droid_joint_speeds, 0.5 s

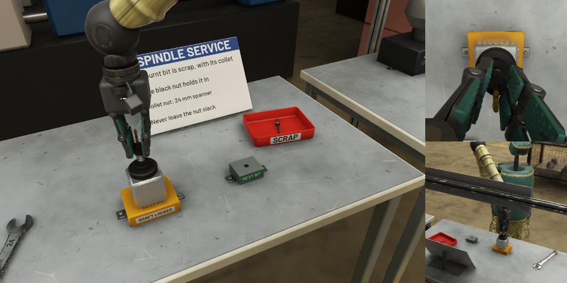R joints 148 12 25 106 -29 -52 75, 704 -103 180, 0 0 -100, 65 76 0, 20. Torso joints 566. Base. Camera 203 180 568, 58 -58 -58, -73 -68 -5

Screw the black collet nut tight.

[0.13, -0.39, -0.36, 0.01, 0.67, 0.16, 1.39, 1.00, 0.001, 0.000, 0.000, 0.000]
